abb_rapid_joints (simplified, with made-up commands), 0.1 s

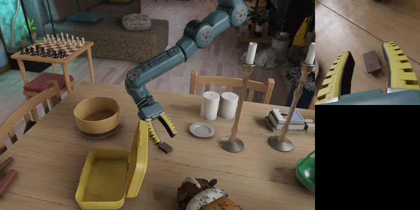R joints 46 -23 78 17 54 -87 70, 323 -113 49, 49 66 -57, 80 -60 0, 54. Torso joints 316. Base. Camera 998 40 632, -81 -22 -54, -27 96 1
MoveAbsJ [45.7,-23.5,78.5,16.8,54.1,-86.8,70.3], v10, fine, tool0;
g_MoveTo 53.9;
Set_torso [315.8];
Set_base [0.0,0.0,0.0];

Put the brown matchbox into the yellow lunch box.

MoveAbsJ [44.5,-19.4,72.5,15.7,54.5,-84.3,68.2], v300, fine, tool0;
g_MoveTo 46.6;
